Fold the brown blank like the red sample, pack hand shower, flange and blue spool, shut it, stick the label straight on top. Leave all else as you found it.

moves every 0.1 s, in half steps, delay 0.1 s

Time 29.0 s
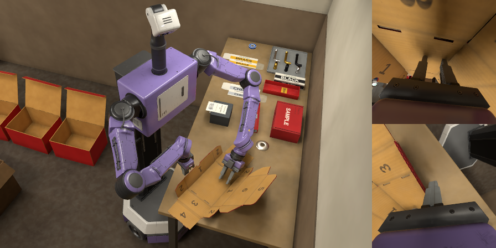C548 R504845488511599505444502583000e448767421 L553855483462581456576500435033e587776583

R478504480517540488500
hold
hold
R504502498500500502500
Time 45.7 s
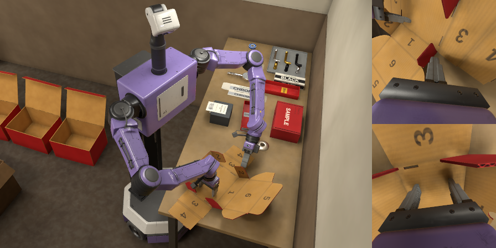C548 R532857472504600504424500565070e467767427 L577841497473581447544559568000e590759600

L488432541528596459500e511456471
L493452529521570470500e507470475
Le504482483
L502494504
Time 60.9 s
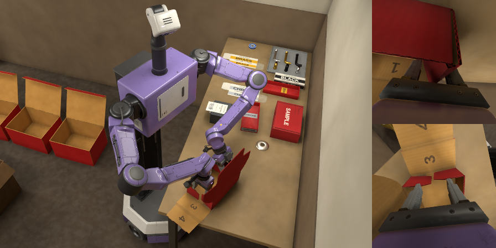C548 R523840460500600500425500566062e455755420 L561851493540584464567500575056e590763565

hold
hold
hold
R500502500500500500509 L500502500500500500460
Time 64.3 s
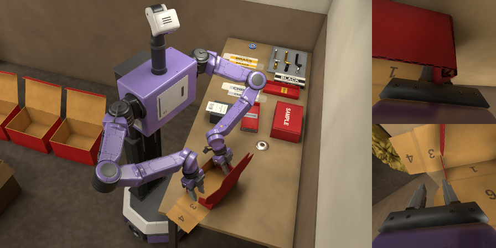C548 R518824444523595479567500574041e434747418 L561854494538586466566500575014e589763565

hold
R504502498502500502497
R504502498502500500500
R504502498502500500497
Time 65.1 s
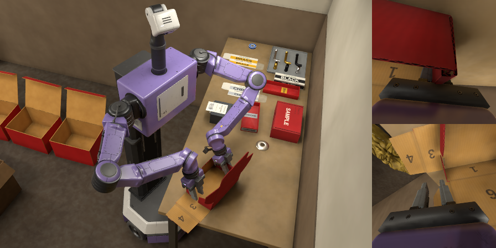C548 R518824444523595480567500574029e434747418 L561854494538586466566500575014e589763565

hold
R504502496500500500497
hold
R502502498500500500497
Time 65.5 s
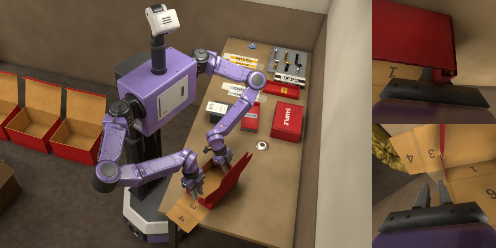C548 R518824444523595479567500574023e434747418 L561854494538586466566500575014e589763565

hold
R502502498500500502497
hold
R504502496500500500497
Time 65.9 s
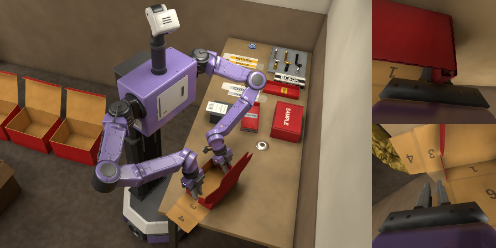C548 R518824444523595479567500574017e434747418 L561854494538586466566500575014e589763565

hold
R504502498502500500497
R504502498
R504502498500500502497
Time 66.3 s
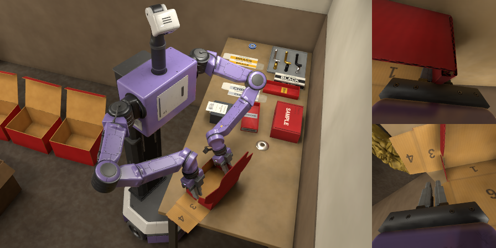C548 R518824444523595479567500574011e434747418 L561854494538586466566500575014e589763565

hold
R502502498500500500497
hold
R508500503 L506520495495500492490
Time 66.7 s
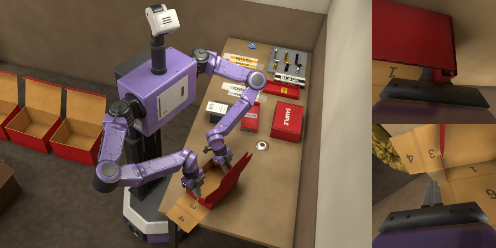C548 R518824444523595479567500574000e434747418 L561854494538586466566500575014e589763565

R522498514 L506508495
R533494525 L512502503
R538492532 L528502519
R538490536e559496504 L542502538
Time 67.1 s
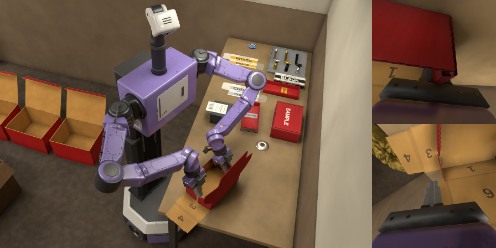C548 R520823446523595480567499574000e438747418 L561854494538586466567500574013e589763565

R538488538e557494504 L550504551
R538488540e553498505 L550504555
R538488538 L552506553
R542494520 L543510544
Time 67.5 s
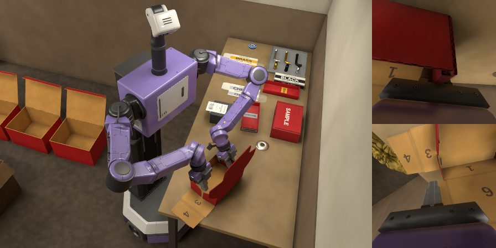C548 R527821453523595480567500574000e447746419 L568854501539585465566500575013e592761573

R553496486 L529516527
R566498457 L515518512
R572500440e529508507
R542504461e512508503 L508518503
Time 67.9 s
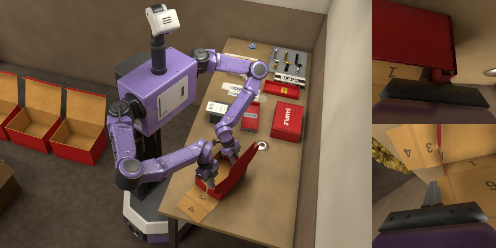C548 R535820453523595480567500574000e454745420 L572854506539586466566500575013e592758579

R483506510e490508499 L508516503
R427528538505498506500e459510490
R394562527514498517500e443524490
R385600494523500528500e429540489
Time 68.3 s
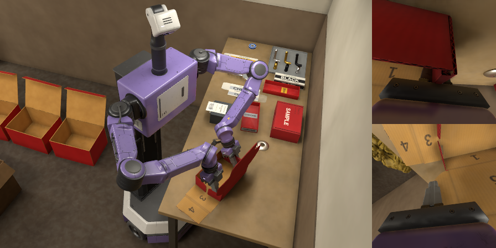C548 R535821451523595480567500575000e454746420 L572854506538586467566500576013e592758579

R384622470530500535500e427548493
R393624455527500531500e429546497
R408610449521500524500e440536500
R426592447512500515500e452530503
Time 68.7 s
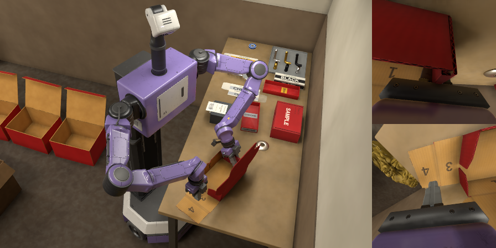C548 R516839448506600495566500575000e442753418 L572854506538586467566500575013e592758579

R444578447e460526504
R463564458
R481550476
R500532498
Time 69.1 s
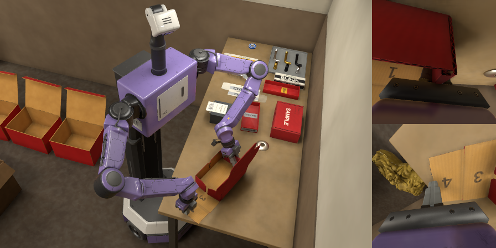C548 R505854439500600500566500575000e435758419 L572854506538586467566500575013e592758579

R516516514
R520504518
R518498516
R518486516 L508516501493502493500
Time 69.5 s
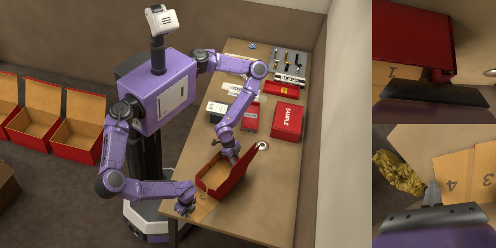C548 R504857439499600499566501575000e436759419 L572854506538586467566500575013e592758579

R520466518
R523444524
R529434531e498480496
R518448520506500495500e488488499
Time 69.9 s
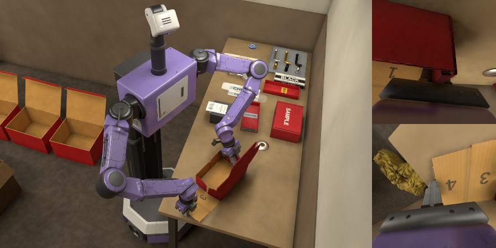C548 R505853440498600498566502575000e437757419 L573854507539586467566499576013e592758580

R498480496511500491500
R482524478513500489500
R479564476513500489500
R493570491511500489500
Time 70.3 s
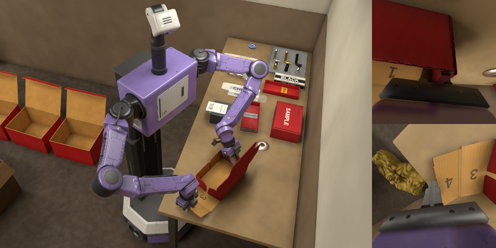C548 R506848440502600502566497575000e432756419 L573854507538586467566500575013e592758580

R511550509509500491500
R524508522520500482500
R527470527537500468500
R532448537555500452500e421502514
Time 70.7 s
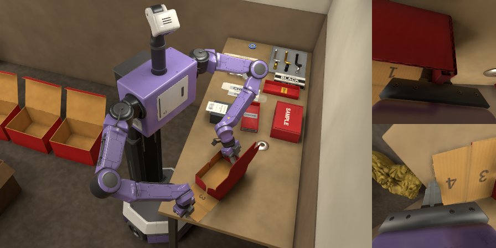C548 R505857439508599509566488574000e431759419 L572854506538586466567500575013e592758580

R541434546564500443500e421508518
R543446542553502452500
R547464541535502466500
R542500538
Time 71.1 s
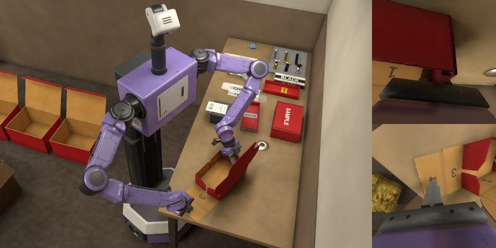C548 R510848446534586539557448564000e419760422 L572854506538586466567500574013e593758580

R534540533502500498500
R527544527500500500500
R525508528508500495500
R529462529515500488500
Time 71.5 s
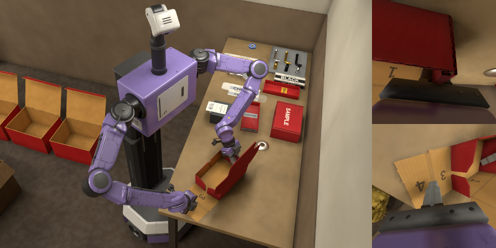C548 R516851452539581544554441561000e424763421 L572854506538586466567500574013e593758580

R534438535517500486500
R536442538513500489500e498500500
R536452538509500491500
R529468531
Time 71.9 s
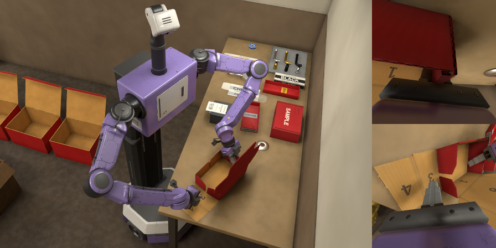C548 R521844457544574550550433555000e424762421 L572854506538586466567500574013e593758580

hold
hold
R504500500
hold
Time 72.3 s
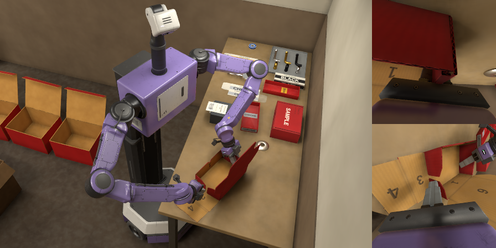C548 R525840462546572552548431554000e425763421 L572854506538586466567500574013e593758580

hold
hold
hold
R502502502
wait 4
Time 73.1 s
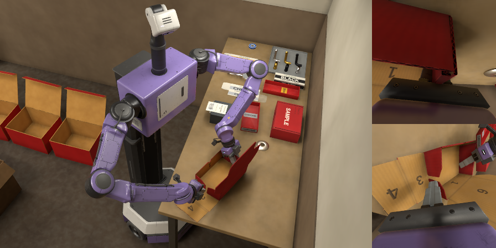C548 R525840462546572552548431554000e425763421 L572854506538586466567500574013e593758580

R461512456494500505500 L506508497493500493500
R420524410489500509500 L501502494
R386532373485502514500 L492502483
R378534366484502516500 L479502470
R378536368484502518500e430480523 L470504459
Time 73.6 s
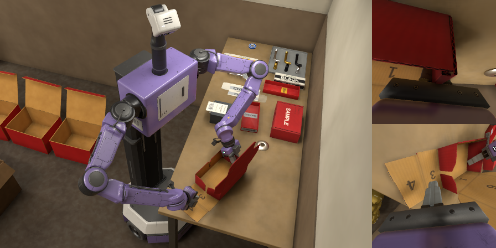C548 R515842451543577548551436557000e417760422 L572854506538585465567500574013e592758579

R387540377484500516500 L465506457498500496500
R419552414485500514500 L465506455
R455562452487500511500 L468506459e488528457
R486564485 L477512470e489528469
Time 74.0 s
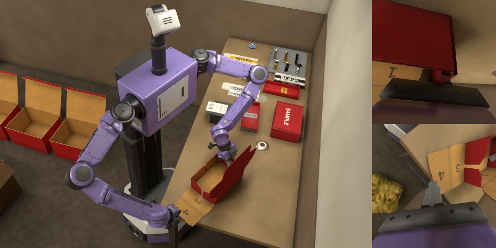C548 R496849430537584540556446562000e407757426 L567854499539585465568500574013e591760571

R498560496 L490518485e492522483
R502552500498500502500 L499518494
R502546500
R502532500
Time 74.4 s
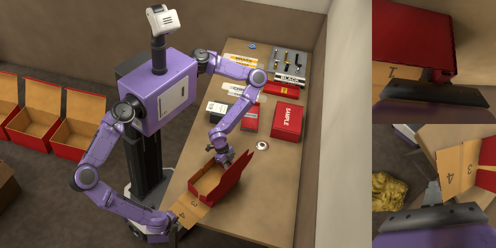C548 R494859428534586537558450564000e411760425 L563854496537586466568500573013e590762568

hold
R500506500
hold
hold
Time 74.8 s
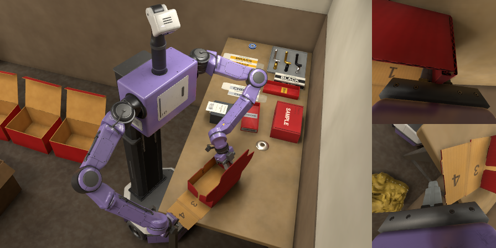C548 R494863429534587537558450564000e413762424 L563854496537586465568500573013e590762568

hold
hold
R500500498
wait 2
R507500513500502500500
R513500525500506500500
R513500525
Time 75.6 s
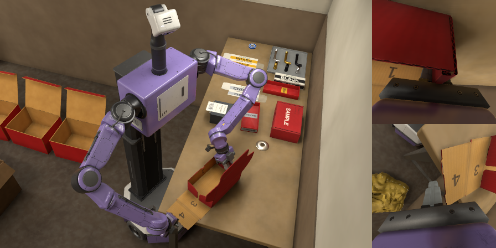C548 R494863429534587537559450564000e413761424 L563854496537586465568500573013e590762568

R507496513
R502482504
R502462504
R509442509
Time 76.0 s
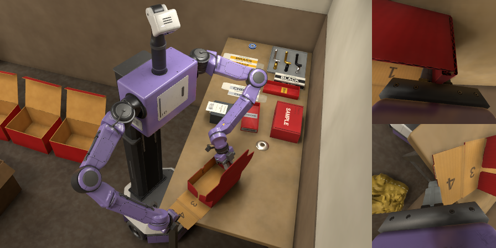C548 R495862432535587536560450562000e413761424 L563854496537586465569500573013e590762568

R516432520502500500500
R523432530509500493500 L502516498
R530438539516500484500
R539458546518500484500
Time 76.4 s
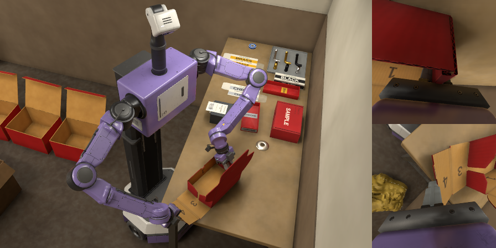C548 R497851434535586536560449562000e409757425 L563854496537586465569500573013e590762568

R543484546
R538524538504500498500e531524491
R531552529498500502500
R531530531504500496500
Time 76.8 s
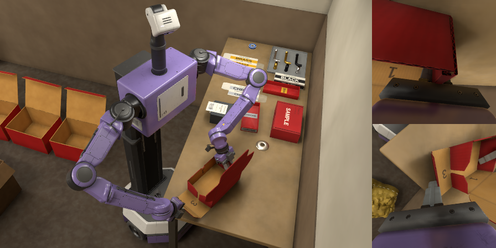C548 R502847441541581542556441558000e410757425 L563854496537586465569500573013e590762568

R531488531511500489500
R534450535516500484500
R538440538516500484500
R540448538513500489500
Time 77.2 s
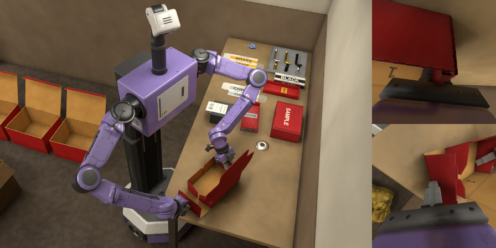C548 R507848446544577546554437556000e413760424 L563854496537586465568500573013e590762568

R538460534
R527476523504500496500
hold
R504498504
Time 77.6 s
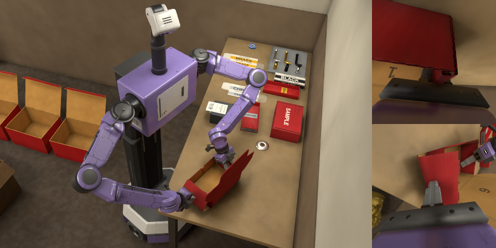C548 R513840452548572550550431552000e414759423 L563854496537586465568500573013e590762568

hold
hold
hold
R506500501500500502540
